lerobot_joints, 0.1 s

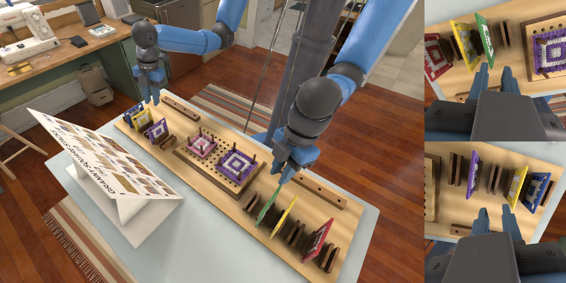R joints 10 19 95 2 -103 -35, 578 -287 153, 18 -1 -98, 42 -91 8, 24. L joints 0 19 99 -1 -108 -25, 576 229 172, 18 0 -98, -42 -91 -8, 24. Torso joints 804. Base. Camera 891 278 634, -48 -43 -77, -64 76 -2
{"right_j1.pos": 10.5, "right_j2.pos": 19.1, "right_j3.pos": 94.6, "right_j4.pos": 2.2, "right_j5.pos": -103.4, "right_j6.pos": -34.8, "right_grip.pos": 25, "left_j1.pos": -0.1, "left_j2.pos": 18.9, "left_j3.pos": 99.5, "left_j4.pos": -0.9, "left_j5.pos": -107.9, "left_j6.pos": -25.3, "left_grip.pos": 25, "t1.pos": 804.3, "forward.pos": 0.0, "left.pos": 0.0, "turn_left.pos": 0.0}

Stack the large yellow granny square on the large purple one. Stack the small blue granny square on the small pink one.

{"right_j1.pos": 13.3, "right_j2.pos": 23.8, "right_j3.pos": 87.0, "right_j4.pos": 1.6, "right_j5.pos": -103.7, "right_j6.pos": -29.3, "right_grip.pos": 25, "left_j1.pos": 2.3, "left_j2.pos": 23.1, "left_j3.pos": 93.0, "left_j4.pos": -1.0, "left_j5.pos": -109.2, "left_j6.pos": -19.2, "left_grip.pos": 25, "t1.pos": 804.3, "forward.pos": 0.0, "left.pos": -0.1, "turn_left.pos": 0.0}
